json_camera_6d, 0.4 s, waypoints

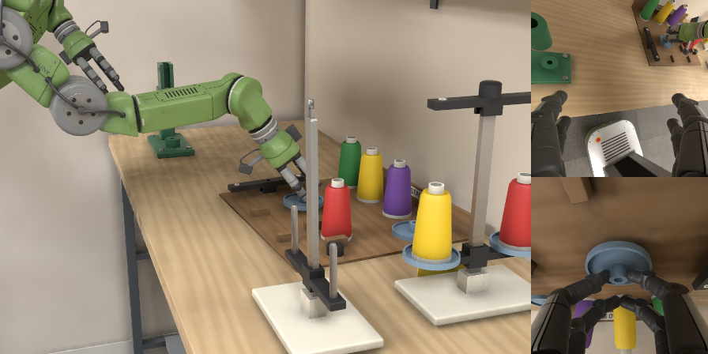R 90 25 1449, 56 73 38, -24 -29 92, 16, tips 18 -17 146, 18 15 146, -18 7 142, -18 -6 143. L -369 -216 1661, 63 78 4, 13 -5 -99, 126, tips 18 74 147, 18 -74 147, -18 -74 147, -18 74 147. Base. Camera 516, -1 -95 -31
{"right": {"position": [0.090, 0.025, 1.449], "rotation": [-0.788, 0.615, -0.013, -0.244, -0.293, 0.924], "gripper": 0.016, "thumb": [0.018, -0.017, 0.146], "index": [0.018, 0.015, 0.146], "middle": [-0.018, 0.007, 0.142], "ring": [-0.018, -0.006, 0.143]}, "left": {"position": [-0.369, -0.216, 1.661], "rotation": [0.768, -0.627, 0.130, 0.125, -0.052, -0.991], "gripper": 0.126, "thumb": [0.018, 0.074, 0.147], "index": [0.018, -0.074, 0.147], "middle": [-0.018, -0.074, 0.147], "ring": [-0.018, 0.074, 0.147]}, "base": [0.000, 0.000, 0.000]}

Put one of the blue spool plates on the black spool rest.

{"right": {"position": [0.086, -0.019, 1.393], "rotation": [-0.796, 0.605, 0.015, -0.214, -0.305, 0.928], "gripper": 0.002, "thumb": [0.018, -0.005, 0.142], "index": [0.018, 0.001, 0.140], "middle": [-0.018, 0.002, 0.141], "ring": [-0.018, -0.002, 0.141]}, "left": {"position": [-0.369, -0.216, 1.661], "rotation": [0.767, -0.628, 0.129, 0.125, -0.052, -0.991], "gripper": 0.126, "thumb": [0.018, 0.074, 0.147], "index": [0.018, -0.074, 0.147], "middle": [-0.018, -0.074, 0.147], "ring": [-0.018, 0.074, 0.147]}, "base": [0.000, 0.000, 0.000]}
